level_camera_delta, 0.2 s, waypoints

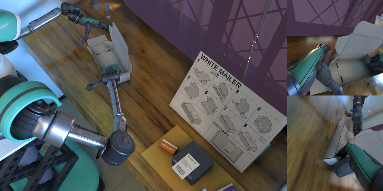R -139 1169 849, 25 96 13, -37 -3 93, 6, tips 15 30 124, 17 52 122, 6 50 68, -10 43 55, -22 42 50. L -224 1120 1071, 33 59 -74, -91 -2 -42, 96, tips 15 36 106, 21 -129 107, 4 -130 108, -13 -130 104, -31 -125 83. Base. Camera 1185, 0 84 55, 100 0 0

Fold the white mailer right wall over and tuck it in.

R501510499499500501494t501510497i500499500m500498501r500499502l500500500 L510514484500500500500t500500500i500500500m500500500r500500500l500500499 B500500500
